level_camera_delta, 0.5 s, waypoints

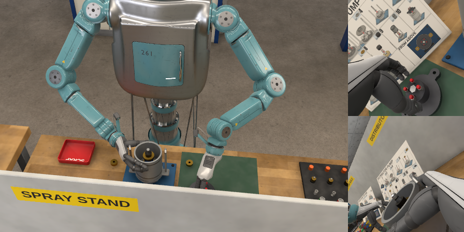R -90 1051 837, 98 1 -18, -18 -1 -98, 96, tips 14 -13 122, 20 107 123, 3 102 126. L 113 1122 759, 0 100 0, 34 0 94, 65, tips 15 -7 125, 24 -87 126, 6 -87 125. Base. Camera 1190, 0 71 70, 100 -1 0

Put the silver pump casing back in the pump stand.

R500500501500500500500t501491494i501513491m501511495 L500534500499499501486t500493500i500506500m500508500
